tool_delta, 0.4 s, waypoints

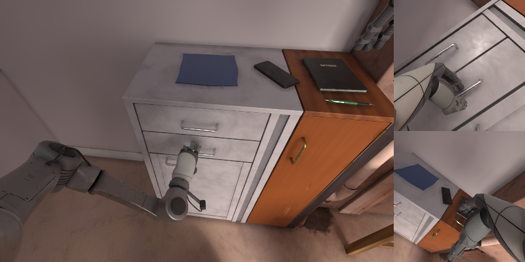R 334 180 346, 0 100 0, 12 0 99, 104, tips 9 -10 133, 25 112 135, 7 113 135, -11 113 131. L -5 623 451, 19 59 78, -13 81 -58, 26, tips 15 -29 134, 25 -72 135, 7 -72 136, -10 -43 72. Camera 684, 0 74 68, 100 0 0

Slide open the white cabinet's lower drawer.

R500500500500500500500 L501500499498500500490t501495500i500506500m500507499r500500500
